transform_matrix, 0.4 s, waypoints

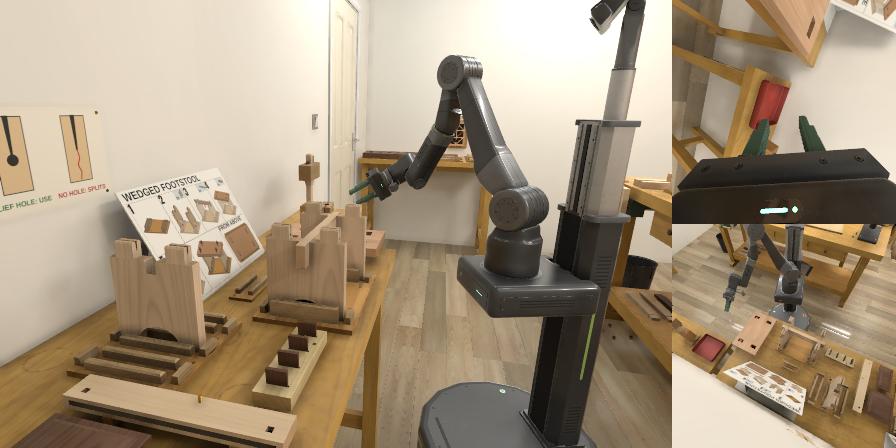R 461 -415 131, 84 -15 -52, 54 26 80, 42. Base. Camera 643 1052 441, -7 -96 -27, -100 7 1
matrix: -0.017 0.539 0.842 0.461 0.954 0.260 -0.147 -0.415 -0.298 0.801 -0.519 0.131; gripper: 0.042
base: 0.000 0.000 0.000

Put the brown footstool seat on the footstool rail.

matrix: -0.334 0.284 0.899 0.481 0.932 0.241 0.270 -0.377 -0.140 0.928 -0.345 0.092
